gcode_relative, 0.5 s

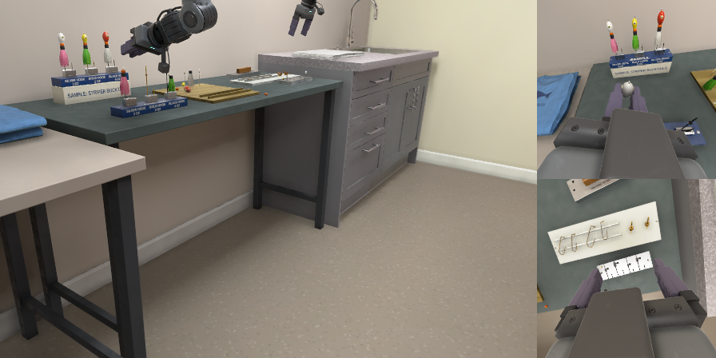R 257 -450 1043, 34 0 -94, 0 -100 0, 94. L 204 522 999, 94 7 -35, -4 -95 -30, 18. Base. Camera -908 1319 1099, 56 -75 -35, -80 -60 3

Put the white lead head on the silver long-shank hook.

T2 G91 G1 X-32.7 Y39.9 Z-9.3 A-15.2 B-5.3 C3.7 S0.0
